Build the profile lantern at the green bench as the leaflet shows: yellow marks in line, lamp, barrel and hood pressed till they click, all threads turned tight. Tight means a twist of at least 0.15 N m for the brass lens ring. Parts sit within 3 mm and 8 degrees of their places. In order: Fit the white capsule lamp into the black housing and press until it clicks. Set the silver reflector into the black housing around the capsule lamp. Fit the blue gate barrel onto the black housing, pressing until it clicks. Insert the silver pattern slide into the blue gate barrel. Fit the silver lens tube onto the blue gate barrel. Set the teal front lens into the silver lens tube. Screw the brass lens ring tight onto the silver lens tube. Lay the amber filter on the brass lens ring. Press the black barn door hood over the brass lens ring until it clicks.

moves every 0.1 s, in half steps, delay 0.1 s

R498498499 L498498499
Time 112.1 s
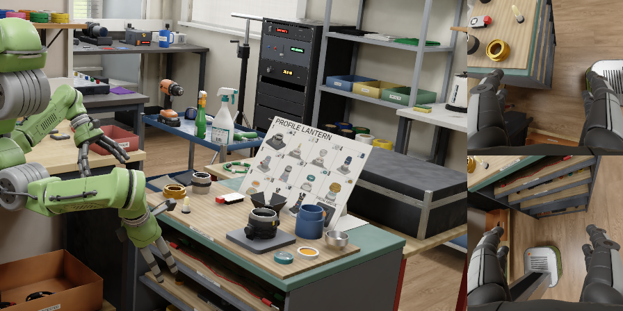C517 R468665583516580559560539430126t518426647i518574647m482574647r482426647e394632585 L413665730556577470433522429126t518574647i518426647m482426647r482574647e340646689

R498494499 L498494499
R498482499e500484500 L498482499e500482500
R499466498e500468500 L499466498e500466500
R499450498e502454499 L499450498e501454502
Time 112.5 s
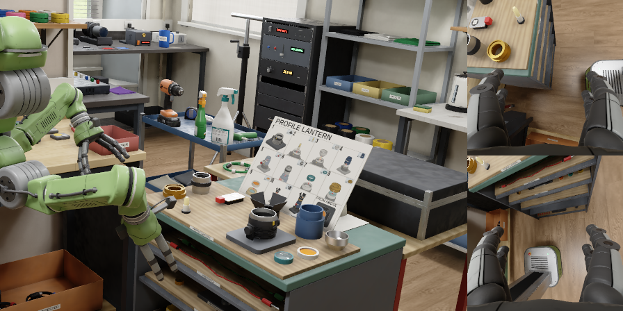C517 R468662583516580559560539430126t518426647i518574647m482574647r482426647e394631585 L413662730556577470433521429126t518574647i518426647m482426647r482574647e340645689

R498446499e502450499 L498444499e503452503
R498444499e500450500 L498444501e501450504
R498450499e500452500 L498450501e501452502
R498454501e500454500 L498454499e500454500
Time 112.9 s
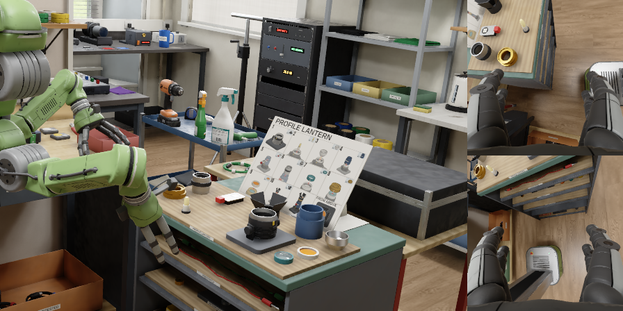C517 R468651583516580559560539430126t518426647i518574647m482574647r482426647e394621585 L413651730556577470433521429126t518574647i518426647m482426647r482574647e340635690

R498456501e500456500 L498454499e500454500
R498460499e500458500 L498460499e499456498
R498470499e500466500 L498470499e499464498
R498486499e500482500 Le499480496
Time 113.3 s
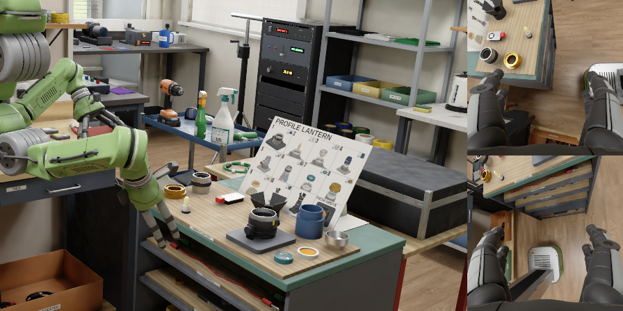C517 R468642583516580558560539430126t518426647i518574647m482574647r482426647e394610585 L413642730556577470433522429126t518574647i518426647m482426647r482574647e340624689

hold
hold
hold
hold
R504498505498490492500t500503500i500497500m500497500r500503500 L483498505500496500500
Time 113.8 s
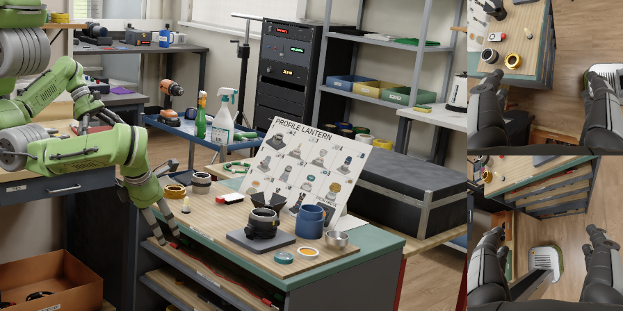C517 R468642583516580559560539430126t518426647i518574647m482574647r482426647e394609585 L413642730556577470433521429126t518574647i518426647m482426647r482574647e340623689

R507498515495478483500t500509500i500491500m500491500r500509500e502518499 L464498513500492500500e493500498
R506500527491460469500t500512500i500488500m500488500r500512500 L436498522500486500500e469508487
R504502541487446458500t500510500i500489500m500489500r500511500 L414498526500480500500e459510481
R499504552484432446500t500508500i500489500m500489500r500511500 L396498528500476500500e452510473
